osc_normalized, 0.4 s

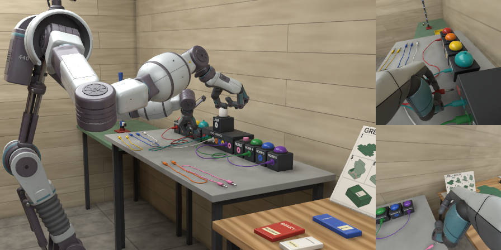R 585 -479 303, 30 36 -88, 76 -65 0, 10, tips 24 37 133, 26 80 135, 9 54 92. L 809 241 42, 36 -13 -92, 17 -97 20, 0, tips 25 -45 133, 28 -72 135, 8 -56 79. Base. Camera -358 -1963 553, 45 88 -17, 89 -46 -1

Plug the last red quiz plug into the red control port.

[0.000, 0.000, 0.000, 0.000, 0.000, 0.000, 0.83, 0.000, 0.000, 0.000, 0.000, 0.000, 0.000, 0.000, 0.000, 0.000, 0.018, -0.006, -0.002, 0.000, -0.014, -0.040, 1.00, 0.001, 0.029, 0.013, -0.009, -0.028, 0.015, 0.000, 0.000, 0.000, 0.000, 0.000, 0.000]
